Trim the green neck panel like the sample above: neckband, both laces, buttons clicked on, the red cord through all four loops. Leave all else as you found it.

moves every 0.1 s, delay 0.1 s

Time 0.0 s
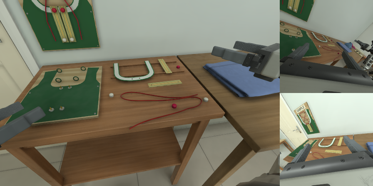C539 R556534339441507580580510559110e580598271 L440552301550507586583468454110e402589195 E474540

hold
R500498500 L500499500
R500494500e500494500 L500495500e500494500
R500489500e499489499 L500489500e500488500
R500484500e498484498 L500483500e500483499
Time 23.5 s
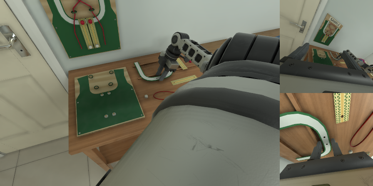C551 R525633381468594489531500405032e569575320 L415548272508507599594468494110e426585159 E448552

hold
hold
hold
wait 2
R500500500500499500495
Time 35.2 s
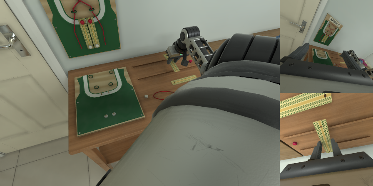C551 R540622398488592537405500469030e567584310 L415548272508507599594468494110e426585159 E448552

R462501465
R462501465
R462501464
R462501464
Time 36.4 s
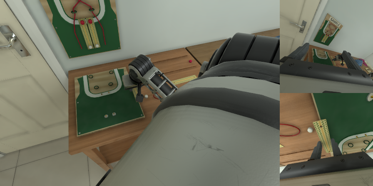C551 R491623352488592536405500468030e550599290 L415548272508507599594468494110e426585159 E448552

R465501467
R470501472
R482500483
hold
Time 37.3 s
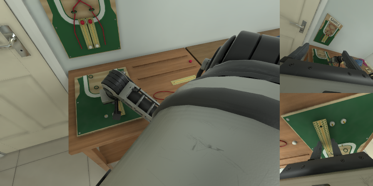C551 R474623336488592536405500468030e539601285 L415548272508507599594468494110e426585159 E448552

R491502500
R481503500
R475502500
R475503500
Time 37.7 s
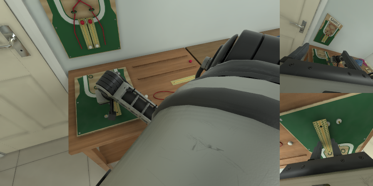C551 R468624336488592536405500468030e534602286 L415548272508507599594468494110e426585159 E448552

R474503499
R476504499
R483506499
R492508499
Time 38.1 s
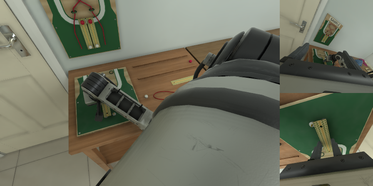C551 R458626336488592536405500468030e526601287 L415548272508507599594468494110e426585159 E448552

R498508499
R501508499500501500500
R501506498
R500506498500500500500
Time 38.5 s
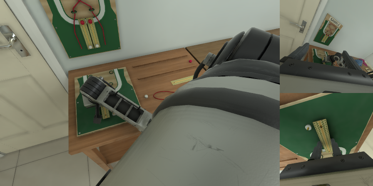C551 R458629335488592536405500469030e526601286 L415548272508507599594468494110e426585159 E448552

R500506499
R500504500
R500502500
hold
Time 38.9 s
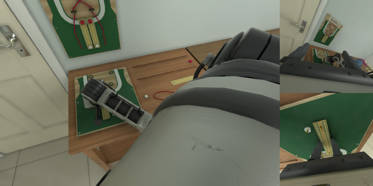C551 R458631335488592536405500469030e527602286 L415548272508507599594468494110e426585159 E448552

hold
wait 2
R499500500
R499500501500499500500
hold
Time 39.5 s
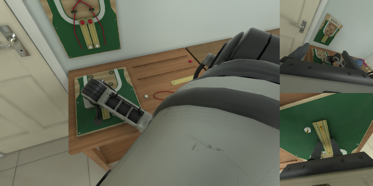C551 R457631335488592536405500469030e526602286 L415548272508507599594468494110e426585159 E448552

R500500500
hold
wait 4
R500500500500500500510
hold
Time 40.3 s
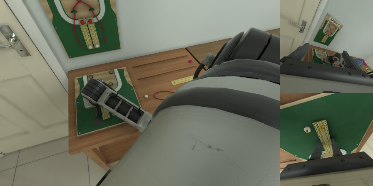C551 R457631335488592536405500468030e526602286 L415548272508507599594468494110e426585159 E448552

hold
hold
R500495500
R500485500
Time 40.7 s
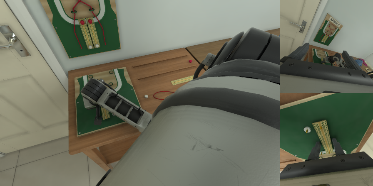C551 R457631335488592536405500468040e526602286 L415548272508507599594468494110e426585159 E448552

R504477502500498500500
R512474505500494500500
R523479510500490499500e520499516
R534490515499486499500
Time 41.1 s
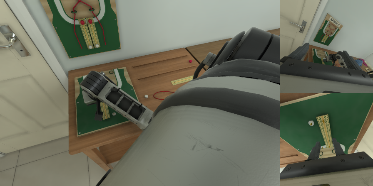C551 R461621337485592536407500462040e530601290 L415548272508507599594468494110e426585159 E448552

R540498518499483499500
R541501518500481499500
R541501518500481499500
R541501518499482499500
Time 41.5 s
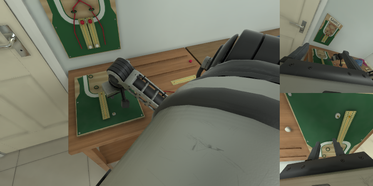C551 R478620344478593530420501440040e549598295 L415548272509507599594468494110e426585159 E448552

R541501518499482499500
R541500518500482499500
R542500518500482499500
R542501517499482499500
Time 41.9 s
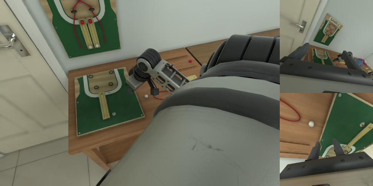C551 R494620351473593524437501423040e563592297 L415548272509507599594468494110e426585159 E448552

R542501517499482499500
R541501517500482499500
R541501518500482499500e520483502
R542501518500482499500e516484503
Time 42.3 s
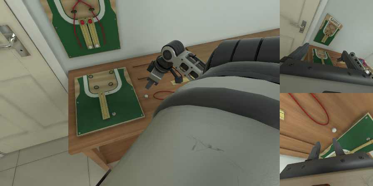C551 R514621360468594514463502407040e579581299 L415548272509507599594468494110e426585159 E448552

R542501517500481499500e514484506
R543501517500481499500
R543501517499482499500
R542501517499482498500
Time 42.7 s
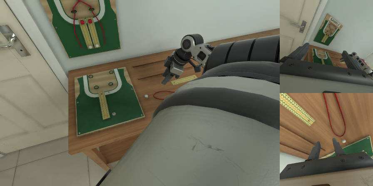C551 R533621368467594504490501401040e584574302 L415548272508507599594468494110e426585159 E448552

R542501518500481498500
R543501518500481499500
R543503517500482499500
R541505516500483499500
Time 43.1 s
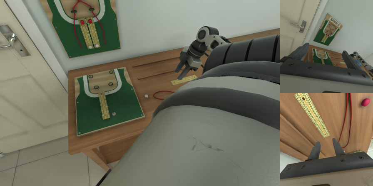C551 R549621374468595496514500401040e586568307 L415548272508507599594468494110e426585159 E448552

R531510512500487499500
R516516506500493499500
R505515502
R501508500
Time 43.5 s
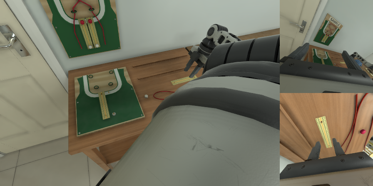C551 R562625379470595489533500405040e585564314 L415548272508507599594468494110e426585159 E448552

hold
R499500500
hold
hold
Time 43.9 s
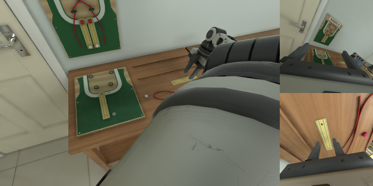C551 R562627379471595489533500406040e584565314 L415548272508507599594468494110e426585159 E448552

hold
R497505499500500500497
R495510499501500500497
R495512499
R496512499
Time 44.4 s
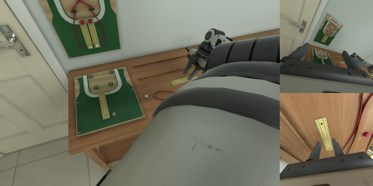C551 R561629379471595490533500406037e584566314 L415548272508507599594468494110e426585159 E448552

R498511499
R499509500
R500505500
hold
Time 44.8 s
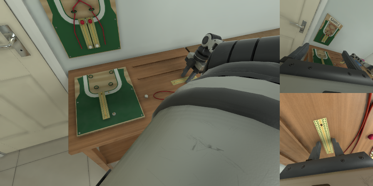C551 R560634379471595490533501406037e582568314 L415548272508507599594468494110e426585159 E448552

R500501500500500500495
hold
R500501500500500500495
R500501501500500500495
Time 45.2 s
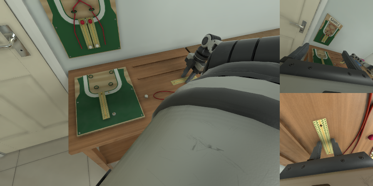C551 R560634379471595490533500406032e582568314 L415548272508507599594468494110e426585159 E448552

R500501501500500500495
hold
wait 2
R499491500
R498480500
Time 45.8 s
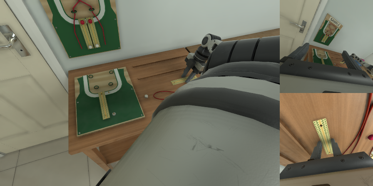C551 R560634379471595490533500406030e582568314 L415548272508507599594468494110e426585159 E448552

R495472498500502500500
R489471496500506500500
R477480492500512500500
R466492488500516500500
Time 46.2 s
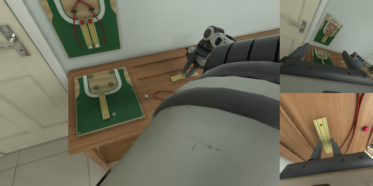C551 R558624378471595491529500404030e585566312 L415548272508507599594468494110e426585159 E448552

R461499486500518501500
R461500486500519501500
R462501486499520500500
R461501486500520500500
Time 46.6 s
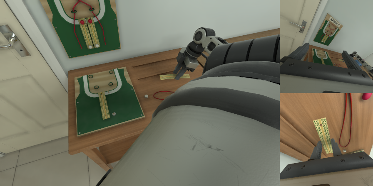C551 R542622372469595500503501400030e585571305 L415548272508507599594468494110e426585159 E448552

R461501486500519501500
R462501486500519501500
R462501487500519500500
R462501486500520500500
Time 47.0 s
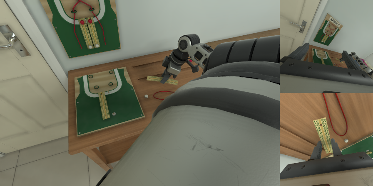C551 R523622366471595510471501404030e580579302 L415548272508507599594468494110e426585159 E448552

R463501486499520500500
R463501485499519500500
R463501485500519501500
R464501484500519501500
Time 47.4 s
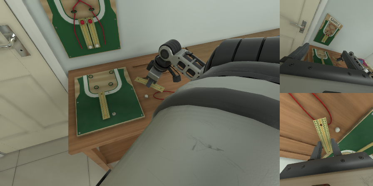C551 R509622360474595516448501415030e574584302 L415548272508507599594468494110e426585159 E448552

R464501483500519500500
R464501483500520500500
R465501482500520500500
R467501479500519500500
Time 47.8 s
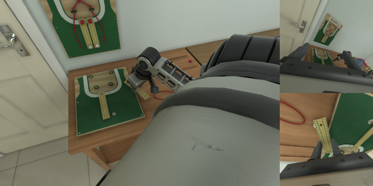C551 R491623352481595524423501436030e557594301 L415548272508507599594468494110e426585159 E448552

R469501475500519500500
R471501473500518501500
R476500476500516501500
R482500481500512500500
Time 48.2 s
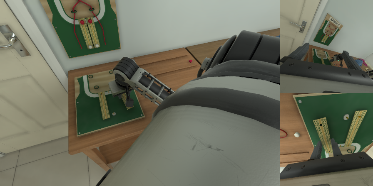C551 R478623341487595529408500460030e543599295 L415548272508507599594468494110e426585159 E448552

R490500489499507500500
R497500496499502500500
hold
hold
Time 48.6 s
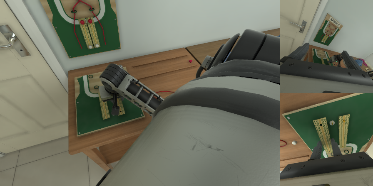C551 R474623337490595529405500468030e539600293 L415548272508507599594468494110e426585159 E448552

hold
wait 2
R493502502
R486504503
R481505504
